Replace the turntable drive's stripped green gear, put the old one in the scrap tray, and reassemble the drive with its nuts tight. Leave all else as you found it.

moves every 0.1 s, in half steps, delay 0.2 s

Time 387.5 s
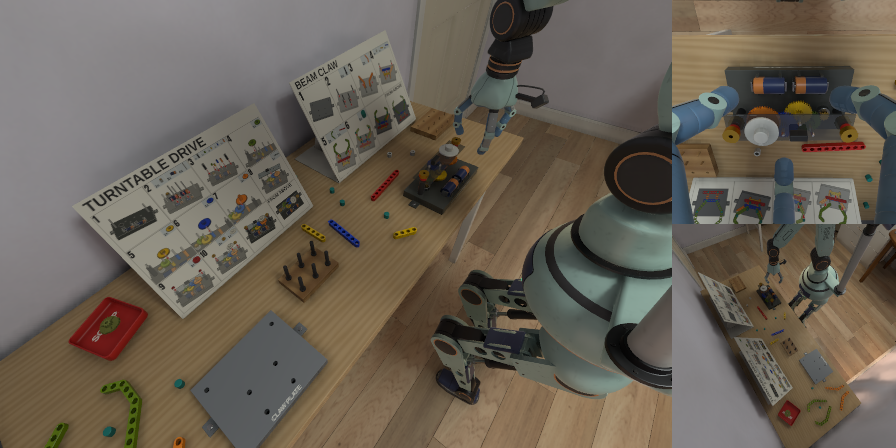C549 R580612412500600500406500466079t500452647i542524646m459524646e603486357

done
